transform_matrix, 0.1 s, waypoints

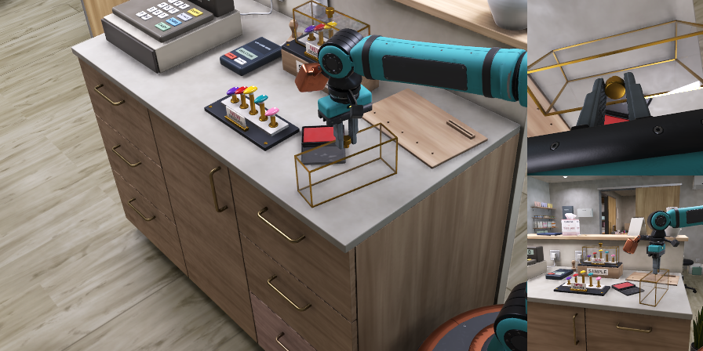R 398 326 985, 0 0 -100, -26 97 0, 23. Base. Camera -875 661 1971, 77 -8 -63, -19 -98 -10
matrix: -0.966 -0.259 0.001 0.398 -0.259 0.966 0.000 0.326 -0.001 0.000 -1.000 0.985; gripper: 0.023
base: 0.000 0.000 0.000

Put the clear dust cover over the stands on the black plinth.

matrix: -0.970 -0.245 0.003 0.402 -0.245 0.970 0.000 0.329 -0.003 -0.001 -1.000 1.024; gripper: 0.000
base: 0.000 0.000 -0.001
